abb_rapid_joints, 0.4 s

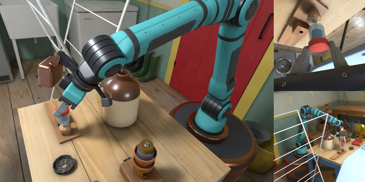R joints -3 16 90 -29 49 55, 915 -42 902, 47 -35 -81, 61 80 1, 41. Camera 975 408 1263, -49 -67 -56, -84 54 10
MoveAbsJ [-2.7,16.1,90.2,-29.4,48.5,55.0], vmax, fine, tool0;
g_MoveTo 41.0;

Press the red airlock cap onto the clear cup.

MoveAbsJ [-2.7,16.6,91.7,-30.3,46.8,56.3], vmax, fine, tool0;
g_MoveTo 31.2;
